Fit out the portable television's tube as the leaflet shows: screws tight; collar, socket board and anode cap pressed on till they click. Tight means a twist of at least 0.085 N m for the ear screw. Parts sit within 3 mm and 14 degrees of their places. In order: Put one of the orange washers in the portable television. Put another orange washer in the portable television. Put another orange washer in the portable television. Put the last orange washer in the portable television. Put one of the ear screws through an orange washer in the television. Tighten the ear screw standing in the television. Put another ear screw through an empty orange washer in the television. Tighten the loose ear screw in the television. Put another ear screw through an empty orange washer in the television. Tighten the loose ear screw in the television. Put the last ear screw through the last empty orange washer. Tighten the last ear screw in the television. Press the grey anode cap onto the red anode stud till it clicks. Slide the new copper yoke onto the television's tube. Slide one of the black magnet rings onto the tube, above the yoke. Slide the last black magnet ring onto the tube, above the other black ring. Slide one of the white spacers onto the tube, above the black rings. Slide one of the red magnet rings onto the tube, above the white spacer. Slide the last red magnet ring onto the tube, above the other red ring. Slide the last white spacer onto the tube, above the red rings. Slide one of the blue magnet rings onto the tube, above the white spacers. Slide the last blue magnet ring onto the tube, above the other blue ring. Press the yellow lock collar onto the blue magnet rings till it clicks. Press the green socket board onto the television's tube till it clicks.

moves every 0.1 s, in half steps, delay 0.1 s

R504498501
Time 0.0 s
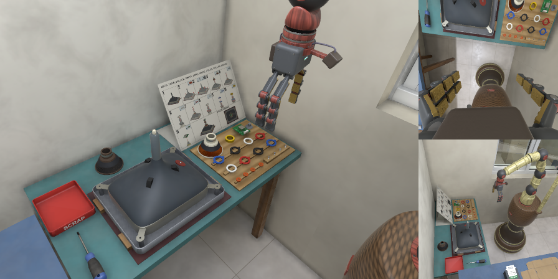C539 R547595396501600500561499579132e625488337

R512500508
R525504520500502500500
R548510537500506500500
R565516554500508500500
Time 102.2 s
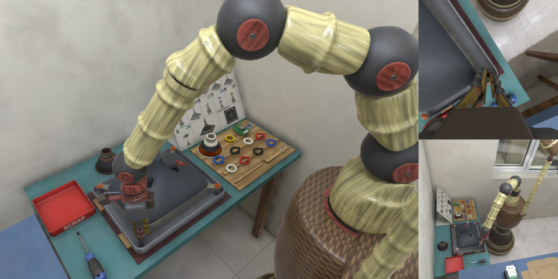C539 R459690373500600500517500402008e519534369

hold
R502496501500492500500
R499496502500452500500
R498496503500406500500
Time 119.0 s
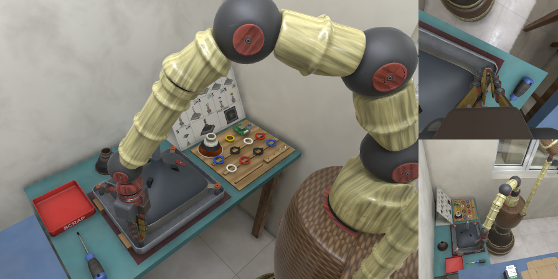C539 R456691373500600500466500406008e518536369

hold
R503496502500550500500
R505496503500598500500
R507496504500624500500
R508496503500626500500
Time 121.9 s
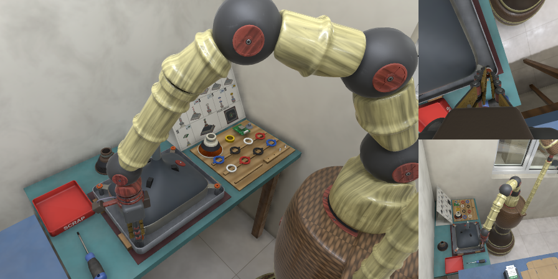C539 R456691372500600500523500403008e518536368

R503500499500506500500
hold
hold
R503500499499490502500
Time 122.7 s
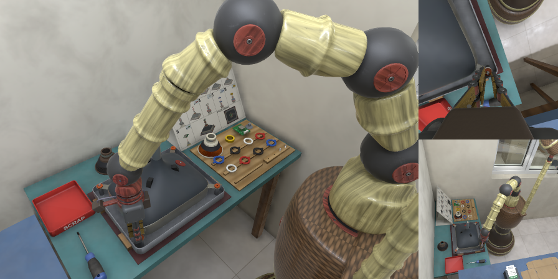C539 R456691371500600500566500425015e518536368

R509500497500374500500
R510500500502374501500
R511500502502376501500
R511500502502376501500
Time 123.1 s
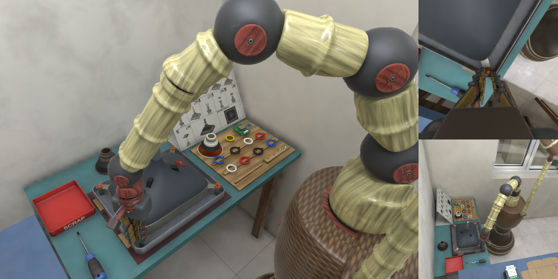C539 R457691371500600500600500493015e519535368

R509500504500374500500
R507500504500374500500
R506498506500376500500
R506500506502376501500
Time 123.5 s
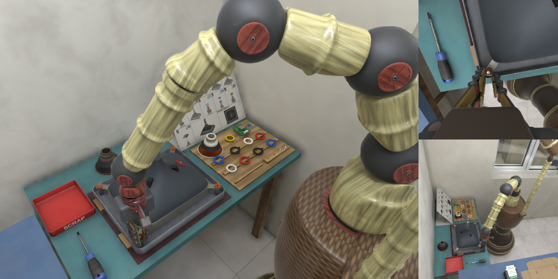C539 R458691371500600500569500572015e519535368

R504500508502374501500
R504500508502374501500
R502498508500376500500
R500498507501376498500
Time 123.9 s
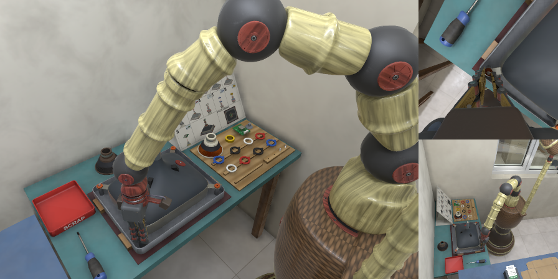C539 R459691373500600500487500599015e519535369

R498498506502374501500
R499498504502374501500
R498500503502376501500
R496500502502376501500
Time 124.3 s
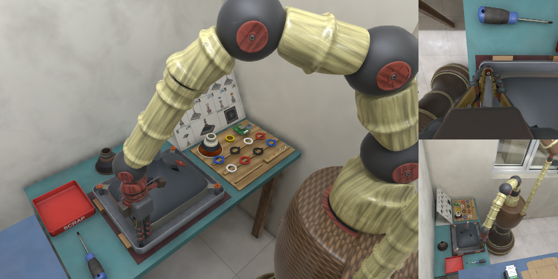C539 R458691374500600500415500553015e519535369

R496500502500374500500
R496500502500374500500
R496498499502376501500
R497500498502376501500
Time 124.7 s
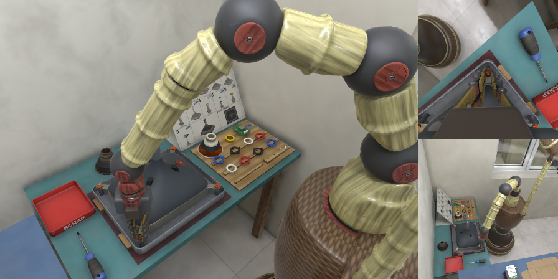C539 R457691374500600500409500458015e518536370

R496500495502374501500
R496500495500382500493
R499500497499424502493
R501500498499470502493
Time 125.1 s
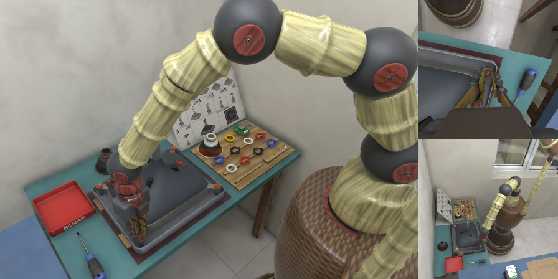C539 R456691373501600500464500407015e518536369

hold
R501500498501500503489
hold
R503500499500502500500
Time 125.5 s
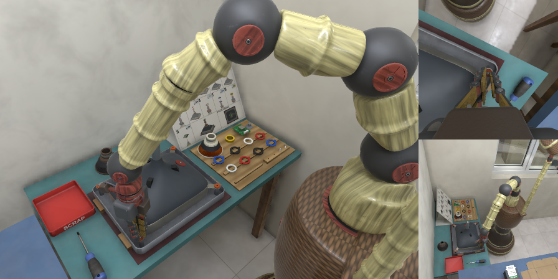C539 R456691373500600500466500406008e518536369

hold
hold
hold
hold
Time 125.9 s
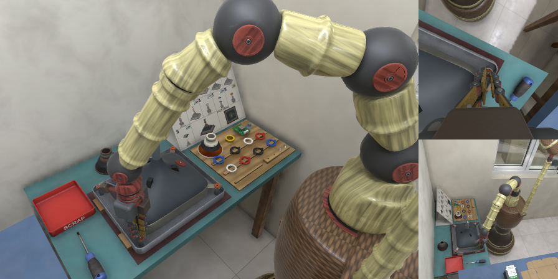C539 R456691373500600500466500406008e518536369

hold
R503500502499550502500
R505500503499598502500
R507500504500622500500
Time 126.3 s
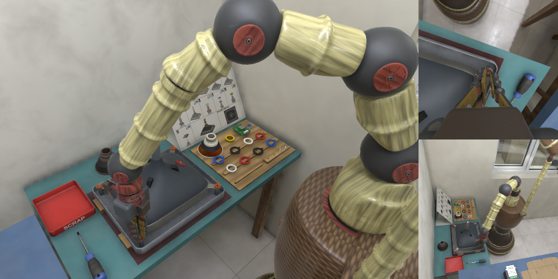C539 R456691374500600500430500428008e518536369

R508500503500624500500
R509500501500626500500
R510500499500626500500
R510500499498626499500
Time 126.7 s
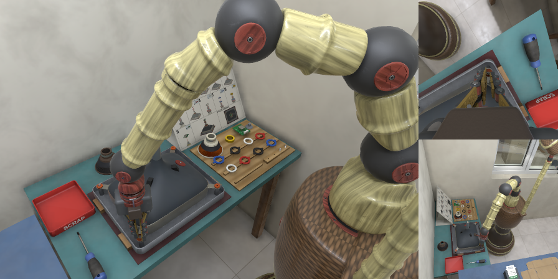C539 R457691374500600501400500496008e519536369

R509500497497626501500
R509500497497626501500
R509500494498626499500
R507500493498626499500
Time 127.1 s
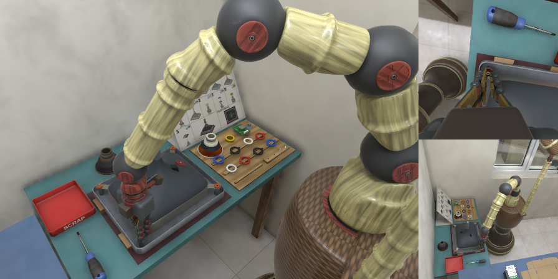C539 R458691374500600500433500574007e519535369

R506500492498624499500
R506500492498624499500
R504500491497626501500
R501500491497626501500
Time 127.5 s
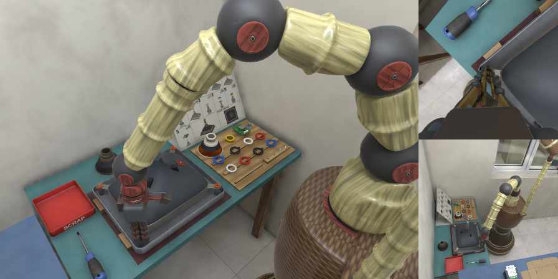C539 R459691372500600501524499597007e519535368

R501500491497626501500
R498500492497626501500
R497500493497626501500
R496500495497624501500
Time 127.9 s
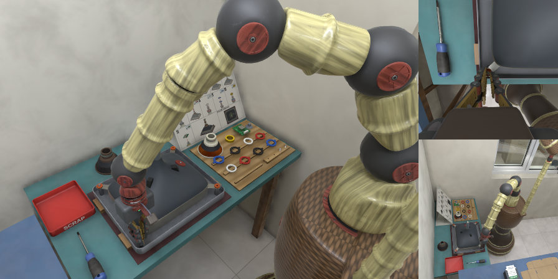C539 R458691372500600501584500554007e519535368

R495500497497624501500
R495500497499626502500
R496500499499626502500
R496500502499626502500
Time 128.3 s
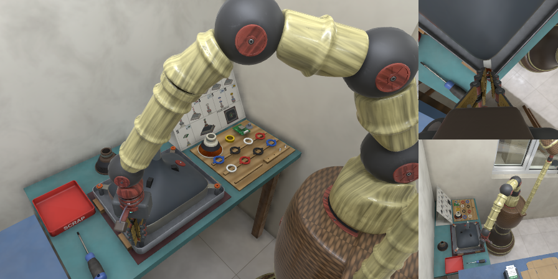C539 R456691371500600501592500461008e518536367

R497500505497626501500
R498500506499626502500
R501500506499618502510
R502500504500578500507
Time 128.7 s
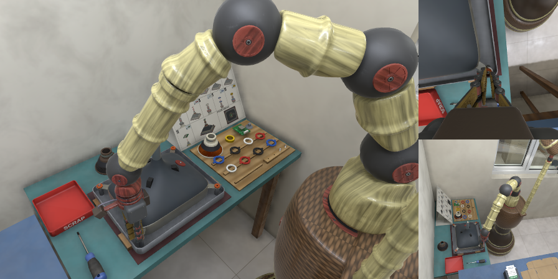C539 R455691372500600500541500409008e518536368

R504500501500534500500
hold
R504500501
hold
